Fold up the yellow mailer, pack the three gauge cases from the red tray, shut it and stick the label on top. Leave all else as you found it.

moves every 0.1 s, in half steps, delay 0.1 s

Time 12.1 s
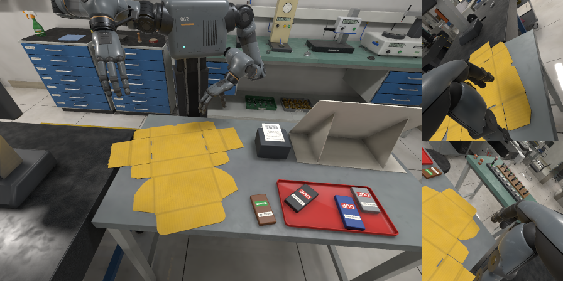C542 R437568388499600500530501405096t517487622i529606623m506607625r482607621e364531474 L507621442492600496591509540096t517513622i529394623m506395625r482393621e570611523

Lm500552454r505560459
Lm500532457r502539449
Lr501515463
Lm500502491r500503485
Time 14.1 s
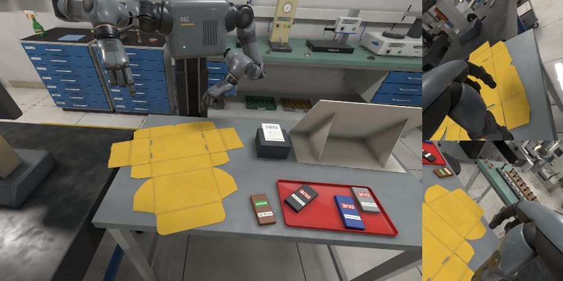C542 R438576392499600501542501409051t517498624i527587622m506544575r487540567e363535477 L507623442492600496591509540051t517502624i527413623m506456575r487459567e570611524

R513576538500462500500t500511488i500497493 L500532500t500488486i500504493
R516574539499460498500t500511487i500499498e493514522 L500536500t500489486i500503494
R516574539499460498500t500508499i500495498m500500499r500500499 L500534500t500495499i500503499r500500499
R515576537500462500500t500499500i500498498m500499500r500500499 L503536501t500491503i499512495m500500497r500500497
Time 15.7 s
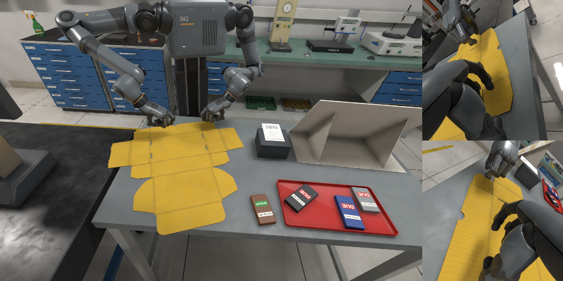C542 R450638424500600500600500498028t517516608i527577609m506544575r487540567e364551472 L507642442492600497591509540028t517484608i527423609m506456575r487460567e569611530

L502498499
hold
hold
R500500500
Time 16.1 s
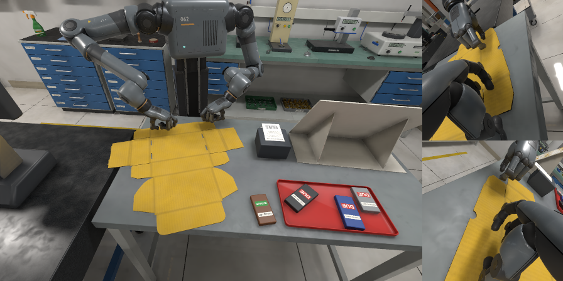C542 R451643426500600500600500507028t517516608i527577609m506544575r487540567e365557472 L507642442492600497591509540028t517484608i527423609m506456575r487460567e568611530

R501508502 L498508501
R502524504 L496522502
R502534504 L494528501
R500536500 L496524500
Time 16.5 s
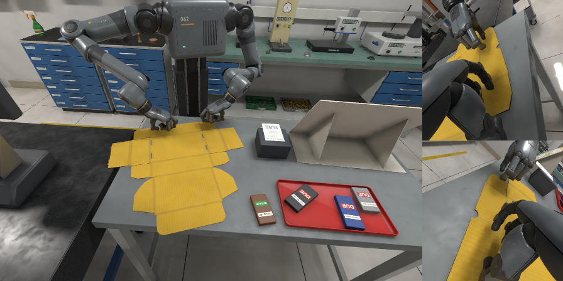C542 R451645427500600500600500507028t517516608i527577609m506544575r487540567e365559472 L507644442492600497591509540028t517484608i527423609m506456575r487460567e568611531

R500528500 L493516499
R501530502 L488510495
L481506489
L476506488
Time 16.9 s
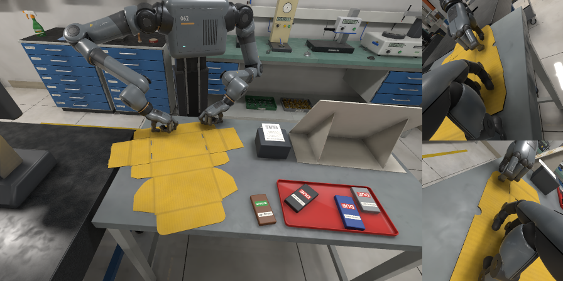C542 R451647427499600499600501507028t517516607i527577608m506544575r487540567e366561472 L505647443492600496591509540028t517484607i527423609m506456575r487460567e567612531

Ri500500502 L479502490
Rt500499501 L486494494498500505500
L487482493496500513500
L487470493491500522500
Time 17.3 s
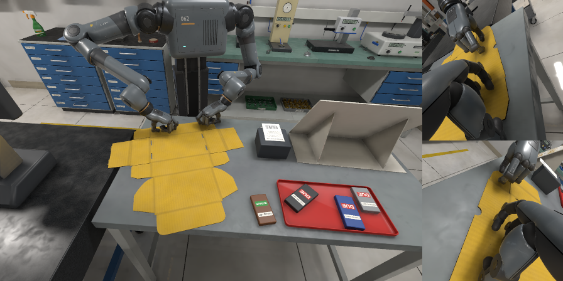C542 R452647427499600499600501507029t518515608i527576608m506544575r487540567e366561472 L502647442492600496591509540031t517487609i527423609m506456575r487460567e566613529

R498530501t499500501 L486462494490500528500t501496498
Ri500502503 L481460494487500531500t501494497e492502529
Rt499501501 L478462491484500535500e486502530
L470464491485500537500t501493497
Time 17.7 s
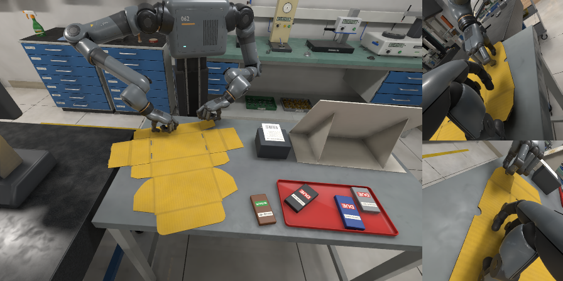C542 R452647427498600499600502507029t518515608i527576608m506544575r487540567e366561471 L501639441474596488588528539033t517489609i527423609m506456575r487460567e566612534

R496530500i500504503 L462472488485500537500t501493497
L457486486486502534500t501494498
Ri500505503 L449500484490500525500
Rt499501501 L441510481500500509500t500502501
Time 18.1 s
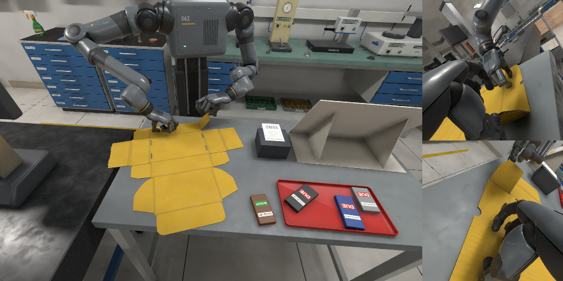C542 R452647427499600499600501507028t517515608i527575608m506544575r487540567e366561472 L498631441454586479579550535025t517481606i527423609m506456575r487460567e564612539

Ri500505503 L435520479507500492500t500507503
L438510476509500478500t500505502e465516453
R498522501 L447516480513498469500t500504502
R498506501500500500500t499499502i500505504 L453526484515498468500t499504501
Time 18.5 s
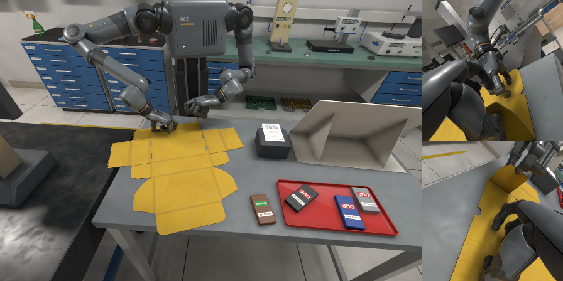C542 R451647427500600500600500507027t517517607i527577608m506544575r487540567e365561472 L483632437456588481580548535026t518482607i527423609m506456575r487460567e558615532

R483490493 L461534486515498468500
R452476482t499498501 L472536490514500466500
R428472470499500498500t500499499i500501500 L481534494514500466500e497492438
R417482466499500494500t501500499i500497498 L487532497514500466500e512486431
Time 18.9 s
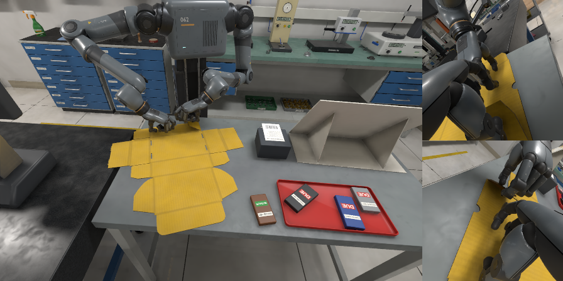C542 R447644425500600500600500507030t516516609i527581612m506544575r487540567e364556472 L476639435480598492589522540030t517485608i527423609m506456575r487460567e551617520

R415494463500500491500i500496497 L492530497515500468500e514482432
R418500463502500490500 L496526497513500473500e514480436
R430502469503500492500 L499524498510500477500e513482446
R453502479502500495500 L500524500508500480500t500499500e508484458
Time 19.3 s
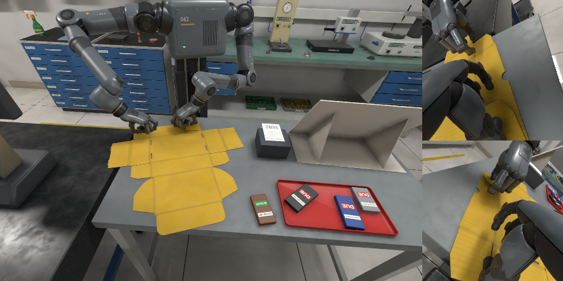C542 R431642418505600500600495507029t517516608i527578610m506544575r487540567e362549476 L474645434501600501591499540030t517485608i527423609m506456575r487460567e554613506

R474502489 L501526502506500486500e502490474
R490502494500500500500 L503526501i500500501
R497502495 L504526503t500499500
Lt500497500i500502502m500500499r500500499
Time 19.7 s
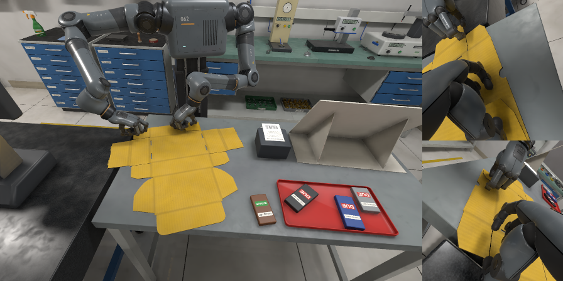C542 R422642415509600501599491507028t517516608i527577609m506544575r487540567e362551477 L474646434514599506590485540030t517486608i527423607m506456575r487460567e554610498

Lt500494500i499504501m500500497r500500497
Lt500494499
Lm500500497r500500497
L503526501i500503501m500500497r500500497
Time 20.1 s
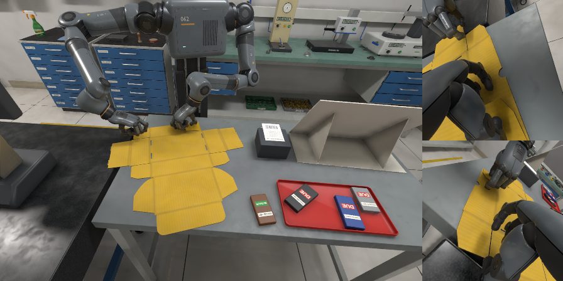C542 R422642415509600501599491507028t517516608i527577609m506544575r487540567e362551477 L475646434514599506590485540028t517485608i527425607m506456572r487460564e554610498

Lt501496500i500501501m500500497r500500497
R499504494 Lt500497500i500500502m500500497r500500497
Lt500498500i500499502m500500497r500499498
Lm500500499r500499500
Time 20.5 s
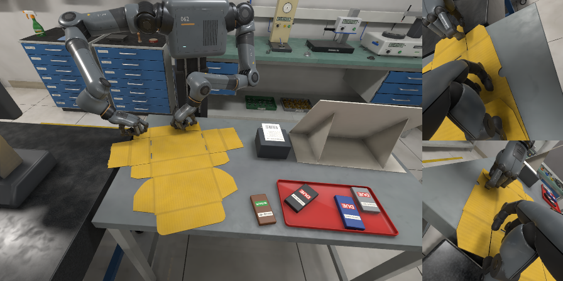C542 R422642414509600501599491507028t517516608i527577609m506544575r487540567e362552477 L475646435514599506590485540027t517484608i527426607m506456569r487460561e554610498

Lt500499500m500500502r500499502
Li500498502m500500503r500500503
R498504496 Lm500500503
R500516496 Lm500500502r500501502
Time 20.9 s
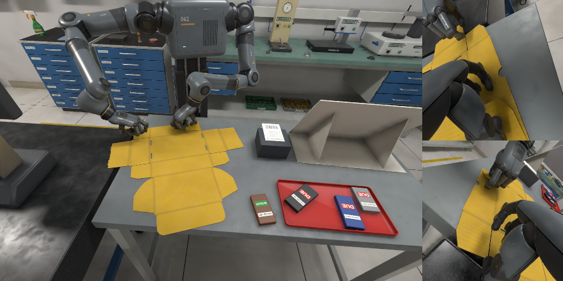C542 R422642414509600501599491507028t517516608i527577609m506544575r487540567e362552477 L475646435514599506590485540027t517484608i527426607m506456570r487459562e554610498

R500530496 Lm500500502r500500502
R500532496 Lm500500502r500500502
R501526497
R509516500
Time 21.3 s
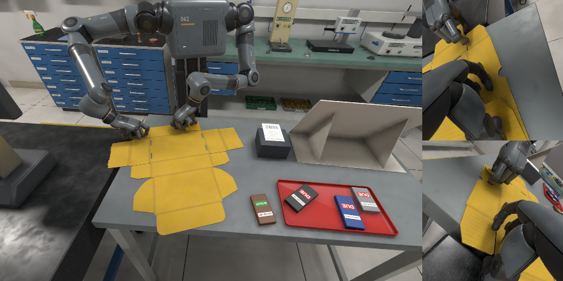C542 R422647414509600501599491507028t518516608i527577609m506544575r487540567e363556477 L475646435514599506590485540027t517485608i527426607m506456573r487459565e554610498

R517512502
R522512504
R522512504
R518504504502500495500 L503526501502500499500m500500501
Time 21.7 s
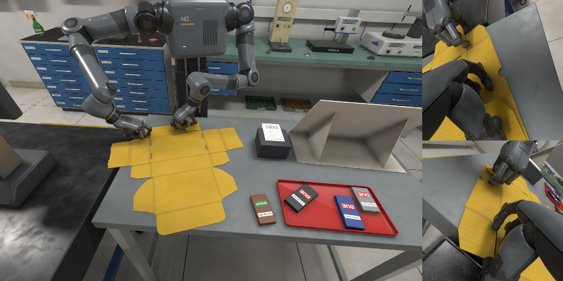C542 R425647415507600500600493507029t517515608i527577608m506544575r487540567e363557476 L475646435514599506590485540027t517485608i527426607m506456573r487459565e554610498

R518494504502500490500 Lt500499500
R520482503503500480500
R519470502504500473500t501504499
R518464504503500467500t501507497
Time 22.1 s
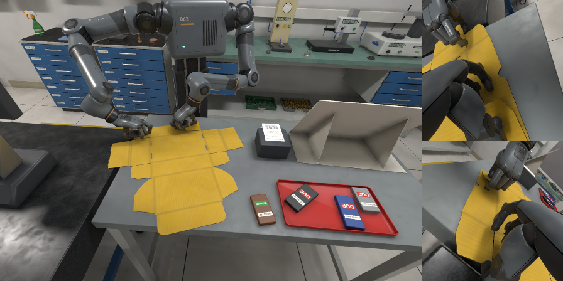C542 R426645415513599500599487507033t516511610i527577609m506544575r487540567e363557478 L475646434514599506590485540028t517485608i526426607m506456574r487459565e554610498

R521460505503500462500t502508496e500524522
R526462507504500460500t503509495
R530468507506500459500t503508496
R537480510507500461500t503506497
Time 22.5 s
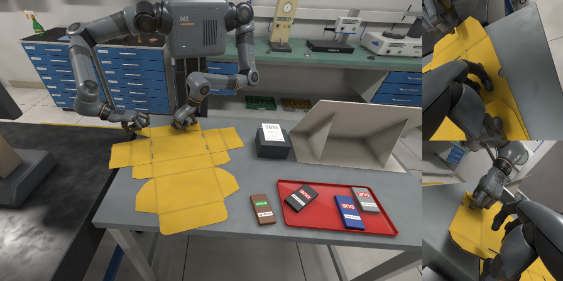C542 R429635415540592501591460507029t516515607i527577609m506544575r487540567e363562482 L475646434514599506590484540028t517485608i526427607m506456574r487459565e554610498

R542492512506500463500
R542490508502500477500
R544492511502500490500t500499500e504510503 L498524501
R548498511t500497501e501502497 L500520500
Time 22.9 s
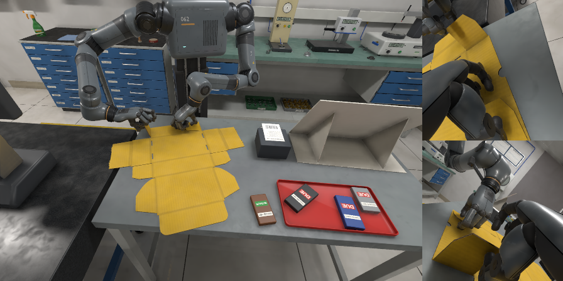C542 R439631418558581504581442506023t519521605i527577609m506544575r487540567e365571486 L475646435514599506590485540027t518485608i527426607m506456574r487459565e554610498

R550506510t499496501e503506496 L500512500
R548516509499500498500t499496501e507514496 L503498501498500505500
R540524508500500496500t499497501 L504478503493500513500r500500501
R530524507500500496500t499497501 L509450504490502523500
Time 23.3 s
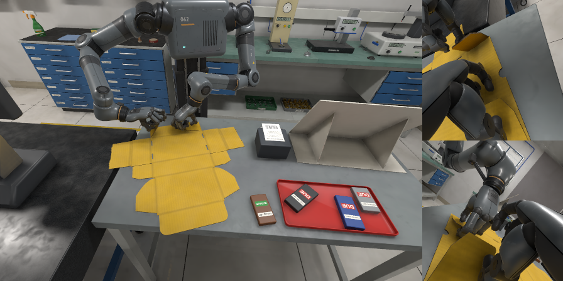C542 R448633420559581504581441506027t518518607i527577609m506544575r487540567e366573485 L475646435513599506590486540027t517484608i527425608m506456574r487459565e555611499

R522526507500500496500 L516426505488502529500t500501500i500499500m500500501r500500502
R513524504 L525418505490500523500
R508522503t499499500 L530420501495500512500
R504516500 L525450474
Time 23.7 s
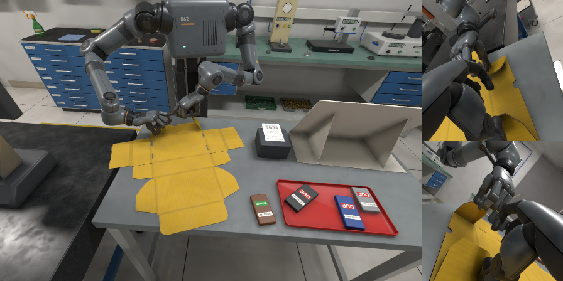C542 R454638422561579504579439505029t517515608i527577609m506544575r487540567e369578485 L479630435495600497591506540028t517484608i527423609m506456575r487459567e561611505

R499506498 L520488438502500499500
R491472496500500509500 L517518415503500496500
R482432491498500519500e466420491 L518530403503500496500
R480418492499500528500t501500500 L517532401501500497500
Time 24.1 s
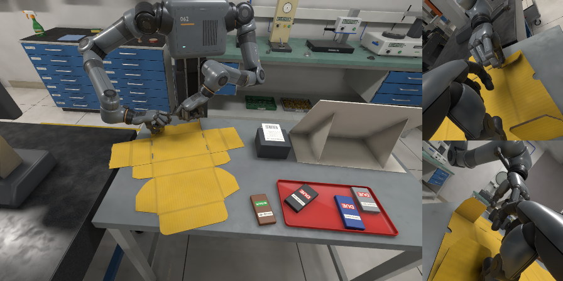C542 R452635421557582504582443505029t517515608i527577609m506544575r487540567e368576484 L483628421496600499592504540029t517485608i527423609m506456575r487459567e562607497

R482432491499500532500 L516532404499500498500
R482462473497500529500t500501500 L517534406499500498500e489462436
R481494447498500523500t500501500 L518536403501498497500e497448429
R478518422498500519500 L515536402500498496500e501434423
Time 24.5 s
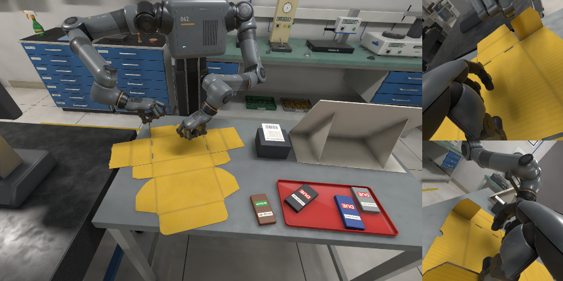C542 R448623418540592503592460506029t517515608i527577609m506544575r487540567e362556479 L486635403497600500592503540029t517485608i527423609m506456575r487459567e558601483

R476532409499500516500 L516534404e489432427
R477538408499500516500 L516524422e477450447
R478538410498500517500 L510516450499500498500
R478536410497500515500 L504508478
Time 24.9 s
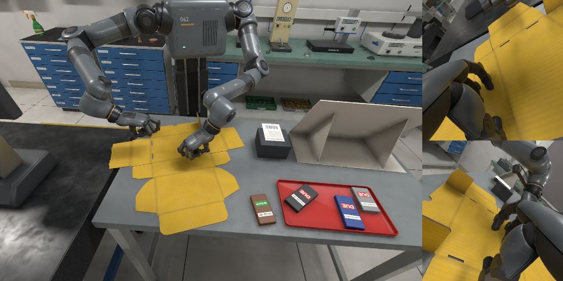C542 R442631397526597502596474506028t517516608i527577609m506544575r487540567e367561467 L489642382499600501592500540029t517485608i527423609m506456575r487459567e555587468

R478536410497500515500 L501502493
R477538408498500517500 L502502499
R479536412498500517500
R484528430497500513500
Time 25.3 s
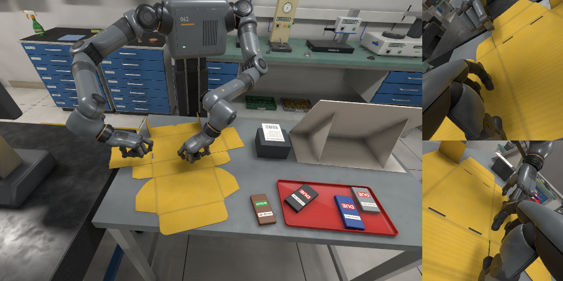C542 R436639377514599502599486507028t517516608i527577609m506544575r487540567e378571453 L489642381500600501592500540029t517485608i527423609m506456575r487459567e553585466

R489518452497500508500
R491510478498502505500
hold
L498500501
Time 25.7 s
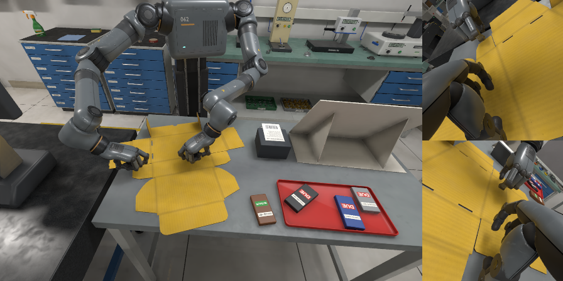C542 R433643368509600501599491506028t517516608i527577609m506544575r487540567e387574445 L490643380500600501592500540029t517485608i527423609m506456575r487459567e553586466

R500500500 L498500501
hold
hold
R506512499500498500500 L504512500500498500500
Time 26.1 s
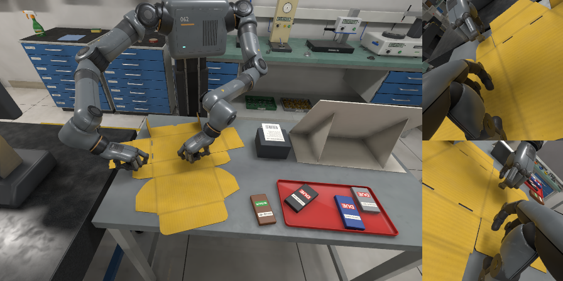C542 R433643368509600501599491506028t517516608i527577609m506544575r487540567e386574445 L489643381500600501592500540029t517485608i527423609m506456575r487459567e553586466

R511526499 L508528503
R511530499500498500500 L508536503500498500500
R508524498 L504534500
R510514502 L500522500
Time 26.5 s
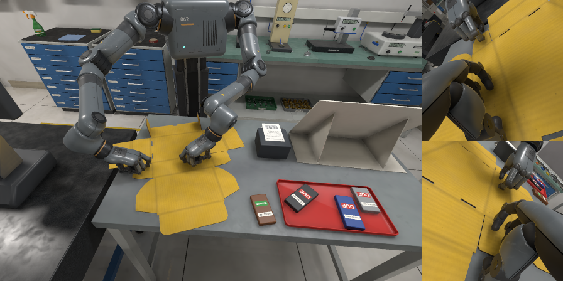C542 R435647368509600501599491508028t517516608i527577609m506544575r487540567e389576444 L490648381500600500591500542029t518485608i527424608m506456575r487459567e552587467

R518510504 L501522502
R522510504e498500501
R524510503e497500504 L500522500i500499501
R521504505502500495500e497502504 Li500499502
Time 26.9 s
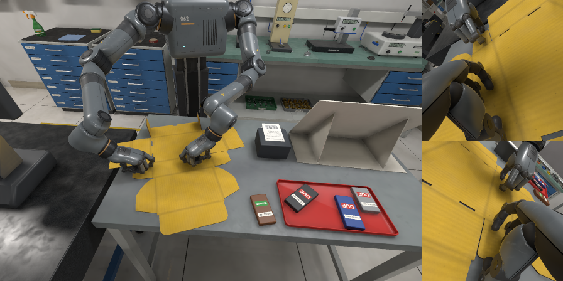C542 R437647369508600500599492508029t517515608i527577609m506544575r487540567e390576444 L491648381500600500591500542028t517484607i527423608m506456575r487459567e551587467

R520494503502498490500 L500522500
R519482502502498481500
R519470502504500473500t502505498 L503522501i500498502
R521464501506500468500t503506497
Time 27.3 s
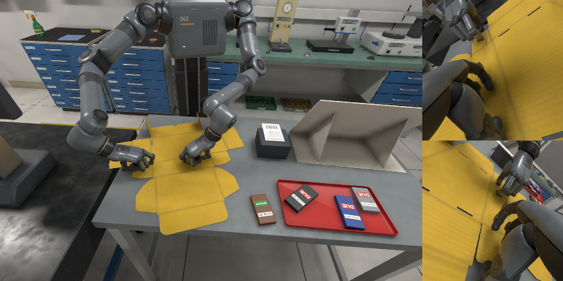C542 R439644369516599500598484508033t516511610i527577609m506544575r487540567e389576444 L490648381501600500591499541028t517485608i527424608m506456575r487459567e551587466

R523462502506500463500t503507496 Li500497502
R527464504504500460500t503508496 Lt500500501i500496503
R527470504504500460500t502506497 Li500495503
R533480508505500461500
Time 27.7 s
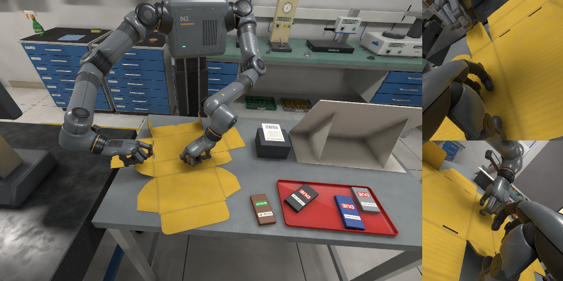C542 R442635370541591502591459508027t518517607i527577609m506544575r487540567e389578446 L491648381500600500591500541027t517484608i527425608m506456575r487459567e552587466

R539492509505500466500 Li501494503
R542492508t500499500 L500522500t501500501
R548496509501500502500e492500506 L498522501i501494503
R553504511500500518500t499498501e486488503
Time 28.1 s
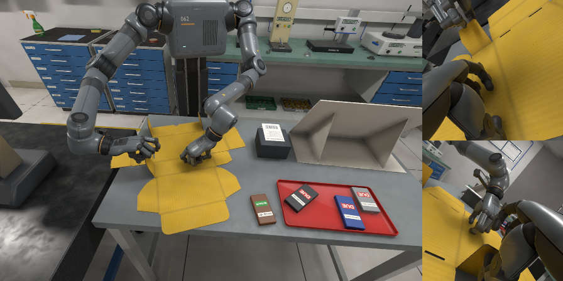C542 R452632372556583504582444507025t519519606i527577609m506544575r487540567e391582447 L491648381500600500591500542027t517484607i527425608m506456575r487459567e552587467

R556514512499500530500t499497501 Lt501501501i501493503
R552524509498500535500t499497501 L498508501
R545534508496502536500t499497501 L501492502i501492503
R535538507496502536500 L526478502t500501501
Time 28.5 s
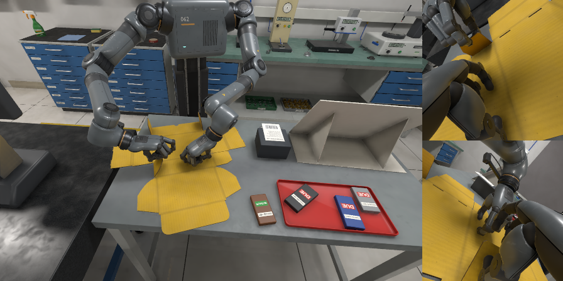C542 R462635375536593503593464508028t518516607i527577609m506544575r487540567e389579446 L491647381500600501591500541029t518484608i527423609m506456575r487459567e552587467

R526536507497500538500 L562466506i500497501
R519532506496500536500 L585474512497500504500t500500499i500504498
R516530505496500536500 L594488512497500508500t500500499i500506498
R510526502495500534500 L592498509497500508500
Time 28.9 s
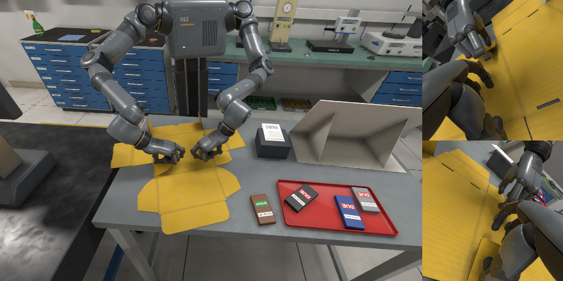C542 R466644376509600501599491508029t517515608i527577609m506544575r487540567e391577443 L504642383498600499591502541031t518485608i527419610m506456575r487459567e561588470

R504522498495498530500 L587500507497500508500
R499524498497500524500 L566502506496500506500
R498530501499500521500 L542502503498500505500
R498530501501500511500 L521504498
